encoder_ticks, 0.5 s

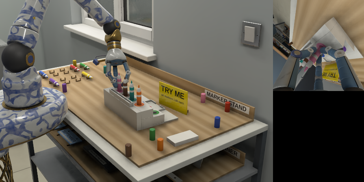R joints -33 32 -32 113 -16 55 5, 427 -73 111, -21 -50 -84, 95 8 -29, 15, tips 0 -15 147, 11 7 145, -15 10 146. Torso joints 584. Base. Camera -270 -1221 612, 53 77 -37, 82 -57 -2
1674,2416,1686,3331,1869,2677,2102,15,0,-15,147,11,7,145,-15,10,146,584,0,0,2048

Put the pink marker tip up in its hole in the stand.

1671,2409,1685,3326,1868,2688,2102,31,0,-25,147,20,12,146,-23,14,146,584,0,0,2048
